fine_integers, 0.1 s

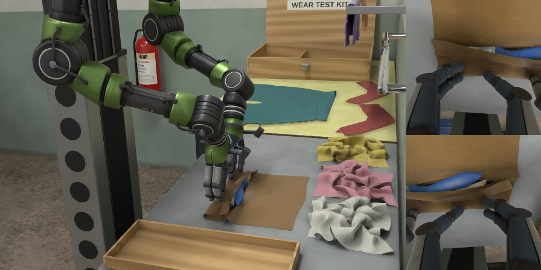R 274 -94 841, -1 0 -100, -1 -100 0, 34, tips 0 -26 145, 12 25 146, -12 25 147. L 276 46 840, 0 0 -100, -1 -100 0, 34, tips 0 27 145, 12 -25 147, -12 -25 147. Base. Camera 628 -1185 1405, -32 89 -34, 95 32 -5
27449,-9411,84127,-31377,122,105,3410,0,-2609,14536,1151,2514,14634,-1151,2507,14678,27574,4590,84026,-31404,113,-52,3442,0,2667,14540,1151,-2454,14685,-1152,-2516,14711,0,0,0

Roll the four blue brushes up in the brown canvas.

28794,-9418,83999,-31389,113,99,3440,0,-2653,14538,1152,2525,14628,-1151,2519,14672,28919,4586,83998,-31393,119,-58,3386,0,2617,14583,1151,-2465,14679,-1152,-2528,14705,-9,1,0
